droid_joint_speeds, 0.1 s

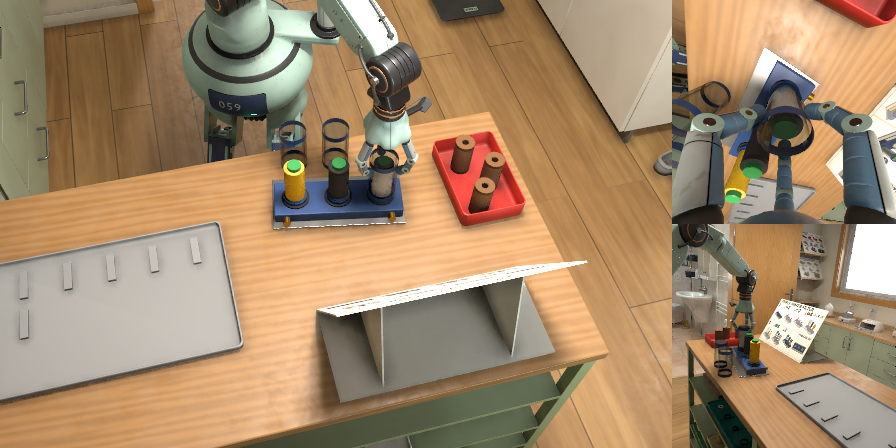R joints -45 26 88 -7 60 37, 376 374 140, 0 0 -100, 98 18 0, 51, tips 0 -32 146, 29 17 146, -29 18 146. Torso joints 269. Base. Camera 1308 361 1276, -56 -5 -83, -10 99 1

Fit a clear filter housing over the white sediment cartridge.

[-0.03, -0.01, 0.02, -0.06, -0.03, 2.30, 0.75, 0.000, 0.000, 0.000, 0.000, 0.000, 0.000, 0.000, 0.000, 0.000, 0.000, 0.000, 0.000, 0.00]
